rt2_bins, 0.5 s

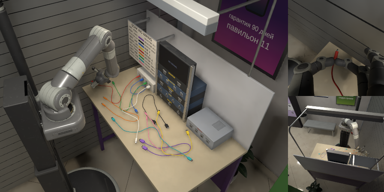R 312 540 75, -42 57 -70, 71 69 14, 0, tips 0 -16 159, 30 94 176, 0 7 159, -30 106 172. Camera 146 -994 1338, 25 68 -69, 94 -35 0

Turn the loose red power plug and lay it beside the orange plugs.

0 131 99 170 99 100 82 255 128 131 126 128 128 128 128 124 125 128 128 128
